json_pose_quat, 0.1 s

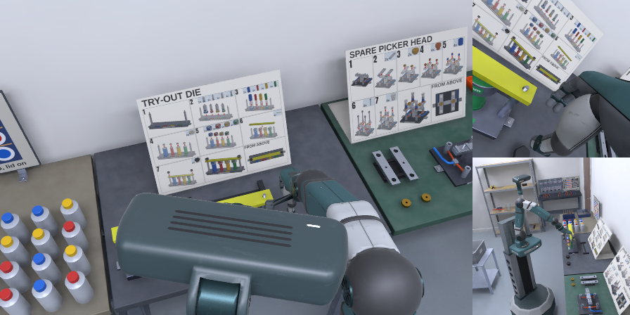R 444 283 182, -2 1 -100, 84 54 -1, 51, tips 15 14 124, 21 80 125, 4 80 125. Base. Camera -201 78 1166, 56 30 -77, 46 -89 -1
{"arm": {"position": [0.444, 0.283, 0.182], "rotation": [0.011, -0.478, -0.878, -0.001], "gripper": 0.051, "thumb": [0.015, 0.014, 0.124], "index": [0.021, 0.080, 0.125], "middle": [0.004, 0.080, 0.125]}, "base": [0.000, 0.000, 0.000]}

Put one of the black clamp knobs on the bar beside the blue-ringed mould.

{"arm": {"position": [0.455, 0.247, 0.145], "rotation": [0.000, -0.497, -0.868, 0.002]}, "base": [0.000, 0.000, 0.001]}
